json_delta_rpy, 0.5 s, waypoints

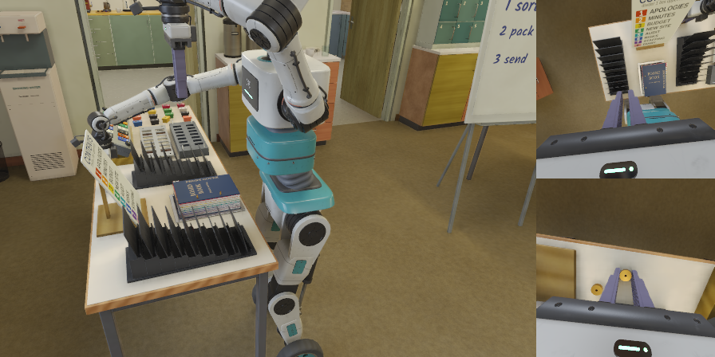R 635 -222 815, 3 0 -100, 6 -100 0, 26. L 361 146 1267, 0 0 -100, 6 -100 0, 14. Base. Camera 425 1107 1540, -26 -83 -49, -96 29 3

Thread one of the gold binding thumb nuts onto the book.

{"right": {"position": {"x": -29.9, "y": -3.1, "z": 51.6}, "rotation": {"roll": 1.4, "pitch": -2.0, "yaw": 14.2}, "grip": 0.00}, "left": {"position": {"x": 0.1, "y": -0.2, "z": 0.3}, "rotation": {"roll": -0.3, "pitch": 0.0, "yaw": -0.8}}, "base": {"forward": -0.1, "left": 0.0, "turn_left": 0.0}}
